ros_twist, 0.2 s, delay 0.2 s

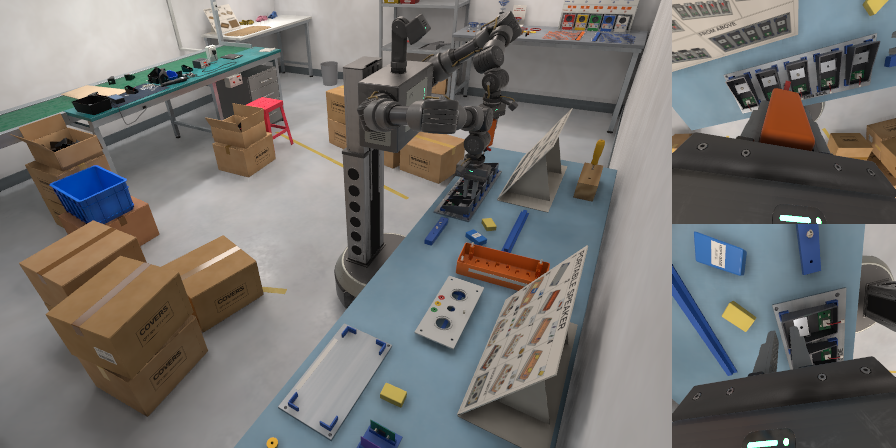R 450 -233 108, 0 0 -100, -100 3 0, 18. L 429 8 242, 0 0 -100, -48 -88 0, 42. Base. Camera 765 -1593 931, -46 68 -57, 85 52 -6

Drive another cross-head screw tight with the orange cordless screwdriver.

right_twist: {linear: {x: 0.000, y: 0.000, z: 0.000}, angular: {x: 0.00, y: 0.00, z: 0.00}}
right_gripper: {position: 0.018}
left_twist: {linear: {x: 0.000, y: -0.018, z: -0.045}, angular: {x: 0.00, y: 0.00, z: 0.00}}
left_gripper: {position: 0.032}
cmd_vel: {linear: {x: 0.000, y: 0.000}, angular: {z: 0.00}}
